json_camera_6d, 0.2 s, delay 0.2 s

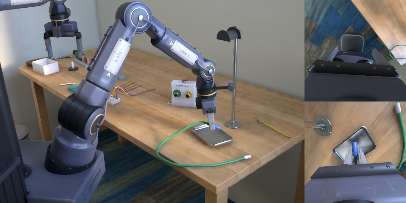R 221 87 1353, 19 90 38, -12 41 -90, 16. L -330 -178 1388, 5 91 40, 98 3 -20, 110. Camera 693, -5 -91 -40
{"right": {"position": [0.221, 0.087, 1.353], "rotation": [0.974, -0.130, -0.183, -0.116, 0.410, -0.905], "gripper": 0.016}, "left": {"position": [-0.330, -0.178, 1.388], "rotation": [0.192, -0.404, 0.894, 0.980, 0.030, -0.197], "gripper": 0.110}}

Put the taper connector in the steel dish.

{"right": {"position": [0.222, 0.097, 1.356], "rotation": [0.961, -0.184, -0.208, -0.118, 0.409, -0.905], "gripper": 0.000}, "left": {"position": [-0.330, -0.178, 1.388], "rotation": [0.192, -0.405, 0.894, 0.980, 0.029, -0.197], "gripper": 0.110}}
